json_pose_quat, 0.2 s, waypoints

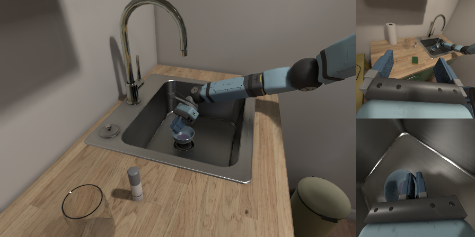R 370 -833 806, 76 28 -58, 17 -96 -24, 8. L 467 60 1343, 32 -93 -15, -95 -32 -2, 94. Camera 658 -213 1361, -35 -72 -60, -90 43 0
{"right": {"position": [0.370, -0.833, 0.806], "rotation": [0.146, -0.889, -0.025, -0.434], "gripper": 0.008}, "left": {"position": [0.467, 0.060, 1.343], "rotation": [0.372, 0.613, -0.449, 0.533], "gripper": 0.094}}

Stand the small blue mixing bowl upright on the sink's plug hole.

{"right": {"position": [0.367, -0.835, 0.777], "rotation": [0.144, -0.891, -0.024, -0.430], "gripper": 0.001}, "left": {"position": [0.467, 0.060, 1.344]}}
